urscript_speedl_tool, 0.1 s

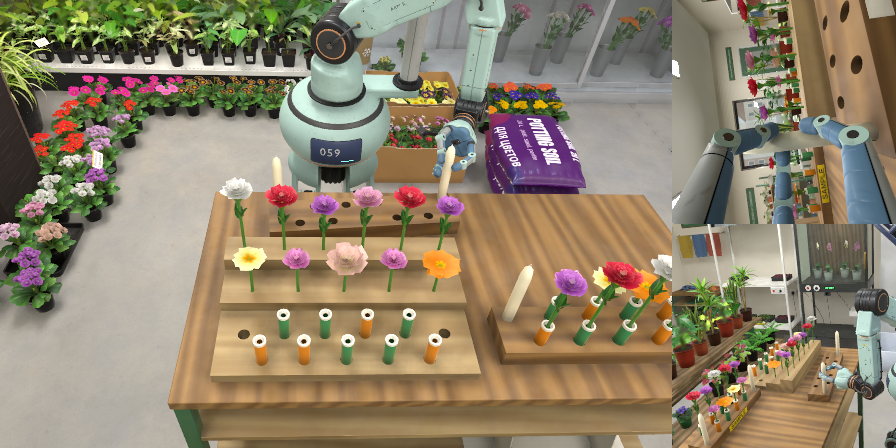R 274 679 929, -40 6 -92, 57 80 -20, 27, tips 0 -15 146, 24 14 145, -20 10 147. Base. Camera 820, 2 69 73, 100 -3 0

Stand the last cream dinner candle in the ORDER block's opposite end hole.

speedl(in_tool([0.013, 0.018, 0.001, 0.00, 0.00, 0.00]), a=5)
rq_move(233)
set_thumb([0.000, 0.000, 0.000])
set_index([0.000, 0.000, 0.000])
set_middle([0.000, 0.000, 0.000])
set_base([0.000, 0.000, 0.00])
